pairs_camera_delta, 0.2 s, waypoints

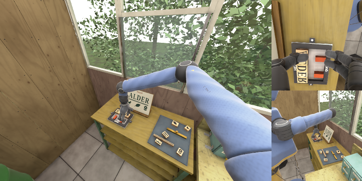R -98 264 889, 1 81 59, -48 52 -71, 46, tips 0 -35 159, 15 33 161, -15 33 161. Camera 1660, 0 -81 -58

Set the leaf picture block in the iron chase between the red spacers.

position x=+61 y=-1 z=-6 rotation rx=-0.6 ry=+0.8 rz=+0.6 grip=+1 thumb thumb_x=+0 thumb_y=+0 thumb_z=+0 index index_x=+0 index_y=+0 index_z=+0 middle middle_x=+0 middle_y=+0 middle_z=+0
